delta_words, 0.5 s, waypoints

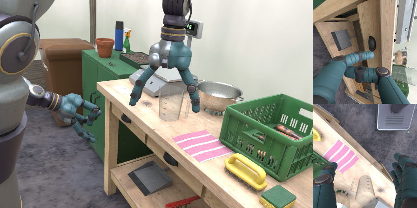R 69 382 904, 0 100 0, -98 0 20, 202, tips 0 -119 232, 37 116 235, 0 116 235, -37 116 235. L -237 648 1217, 79 48 39, 47 -87 11, 45, tips 0 -43 180, 37 16 211, 0 -117 235, -37 -117 235. Camera 724, 4 40 91, 100 -9 0

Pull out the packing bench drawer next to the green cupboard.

R right 0 L right 60 down 68 away 17 tipaway 3 ccw 8 tipright 15 open 1t500501500i500504494m500500500r500500500
